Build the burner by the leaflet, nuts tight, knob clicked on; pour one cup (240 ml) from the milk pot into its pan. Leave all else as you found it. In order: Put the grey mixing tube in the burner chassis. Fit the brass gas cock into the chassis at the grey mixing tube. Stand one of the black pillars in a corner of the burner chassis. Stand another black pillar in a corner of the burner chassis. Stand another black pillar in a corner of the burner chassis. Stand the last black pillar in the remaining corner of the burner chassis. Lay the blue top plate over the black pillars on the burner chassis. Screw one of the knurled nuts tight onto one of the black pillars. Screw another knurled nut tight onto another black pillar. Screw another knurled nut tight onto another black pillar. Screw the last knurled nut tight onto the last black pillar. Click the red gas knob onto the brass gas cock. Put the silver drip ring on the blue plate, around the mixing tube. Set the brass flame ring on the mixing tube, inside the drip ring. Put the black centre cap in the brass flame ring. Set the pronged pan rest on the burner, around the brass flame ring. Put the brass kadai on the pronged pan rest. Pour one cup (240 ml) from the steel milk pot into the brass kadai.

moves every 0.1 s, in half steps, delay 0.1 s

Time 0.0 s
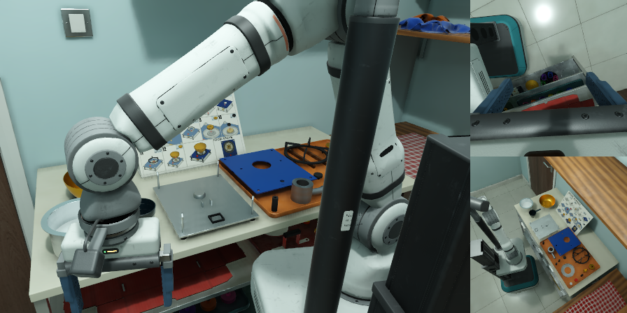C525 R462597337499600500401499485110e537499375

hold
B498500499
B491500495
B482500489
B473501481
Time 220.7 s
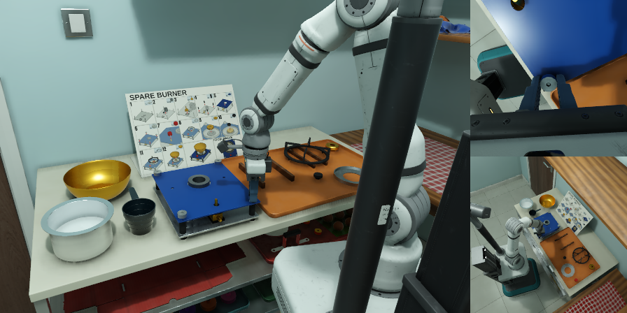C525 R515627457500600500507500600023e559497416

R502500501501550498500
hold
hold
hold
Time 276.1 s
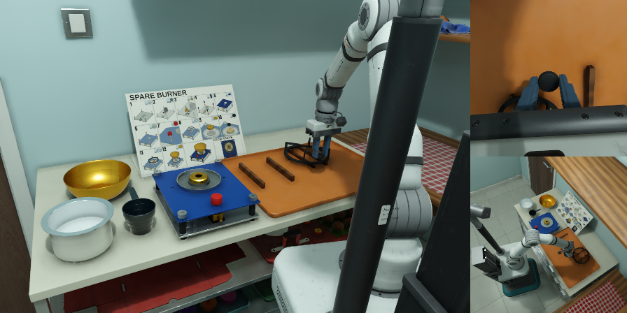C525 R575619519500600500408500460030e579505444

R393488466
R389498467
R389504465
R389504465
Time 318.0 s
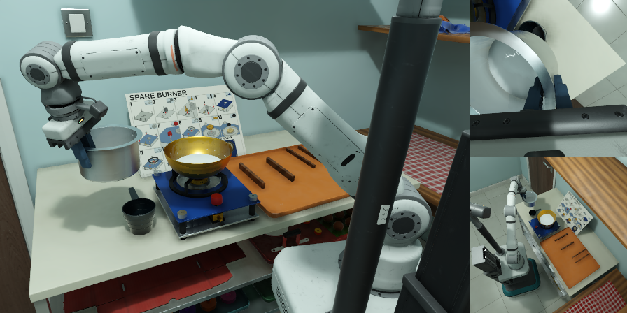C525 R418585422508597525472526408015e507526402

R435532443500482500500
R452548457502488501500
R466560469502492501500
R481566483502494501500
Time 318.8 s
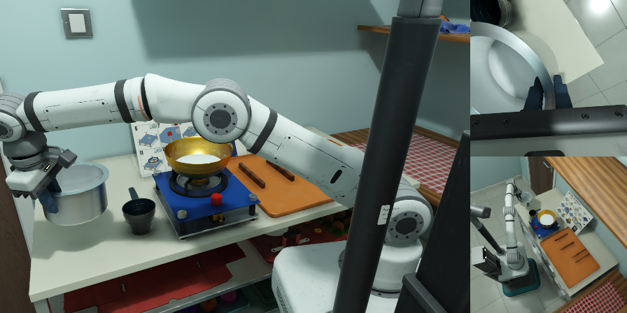C525 R403607409504597525484525405015e494544395

R504564501
R502564501
R502562501
R502560501
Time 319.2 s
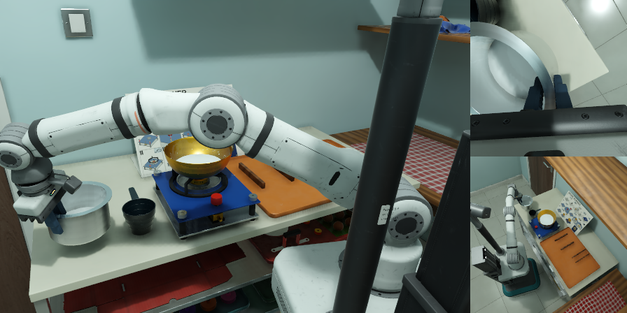C525 R403621409504597525484525405015e493546395

R502552501
R500538500
R502522501
R502506501
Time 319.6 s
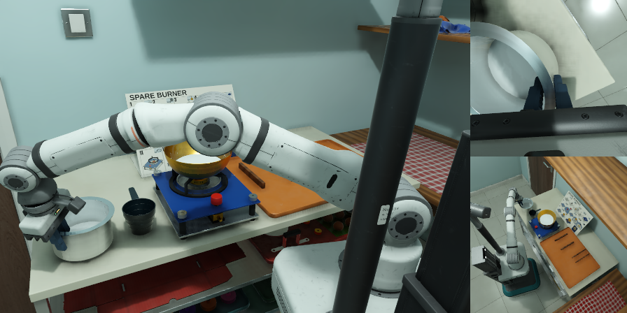C525 R403632410504597525484525405015e491550395

hold
hold
R500502500500500500519
hold
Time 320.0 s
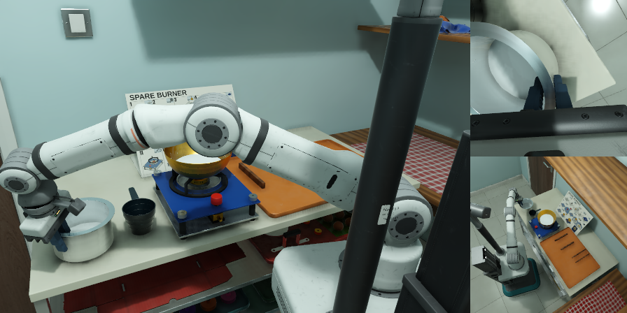C525 R404632410505597526484526405015e491550395

hold
hold
hold
hold
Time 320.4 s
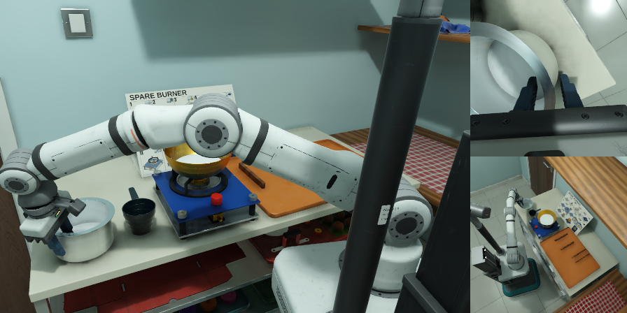C525 R404632410504597526484526405034e490551395

hold
hold
hold
hold
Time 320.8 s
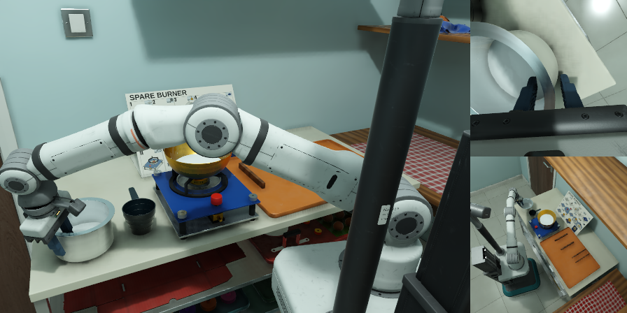C525 R404632410504597526484526405034e490551395

hold
hold
R499488497
R498472493
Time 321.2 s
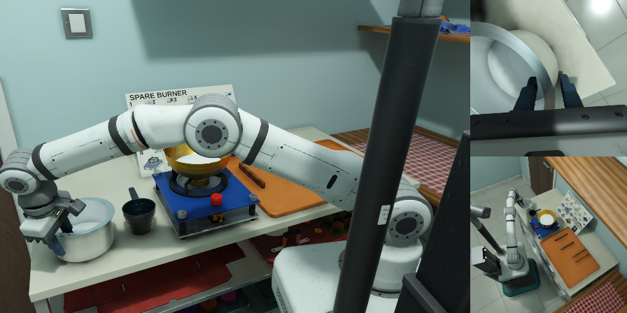C525 R404632410505597526484526405034e490551395

R497444484
R500422481
R517408483
R536404487
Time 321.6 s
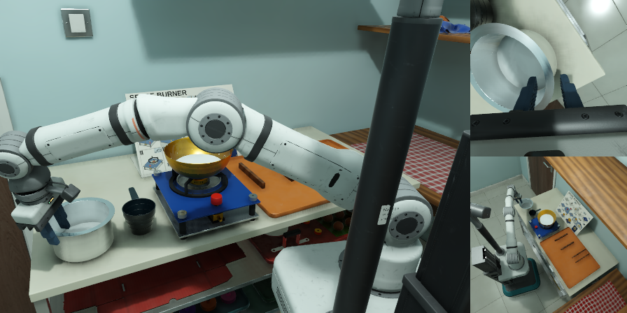C525 R403620407504597526484526405034e492548394

R549408492
R551420495
R541444498
R526464499
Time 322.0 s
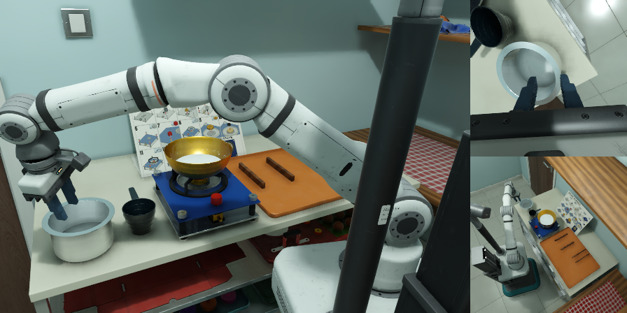C525 R413603405504597526484526405034e501533393

R513484500
hold
hold
hold
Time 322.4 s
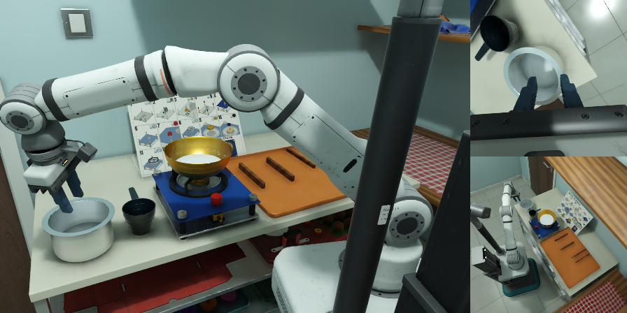C525 R415600405504597526484526405034e505529393

hold
hold
hold
hold
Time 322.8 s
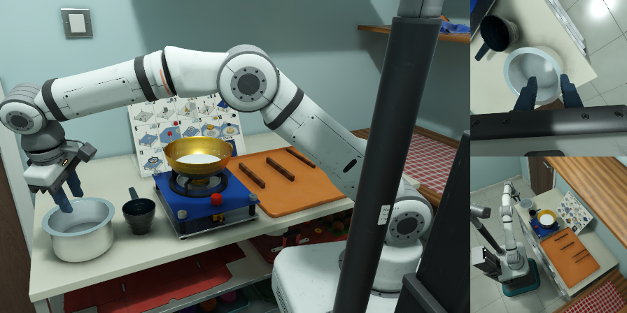C525 R415600405504597526484526405034e504529393

hold
hold
hold
hold
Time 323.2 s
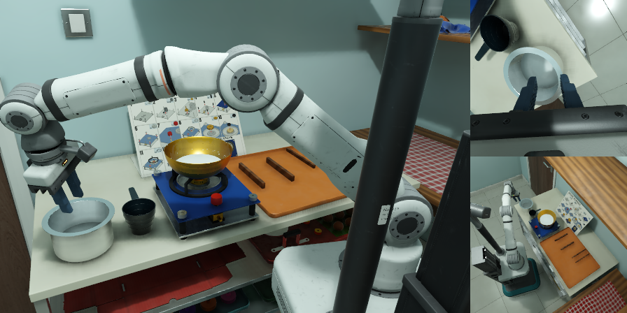C525 R415600405504597526484526405034e504529393

hold
hold
hold
hold
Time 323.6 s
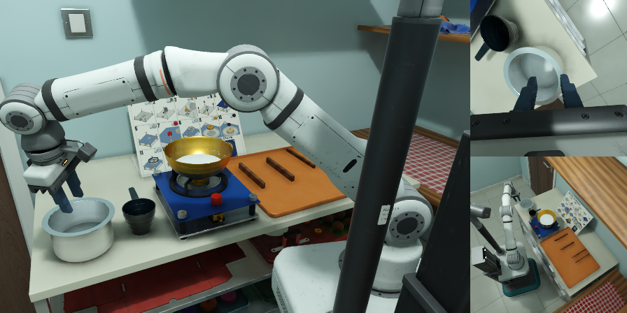C525 R415600405504597526484526405034e504529393

done
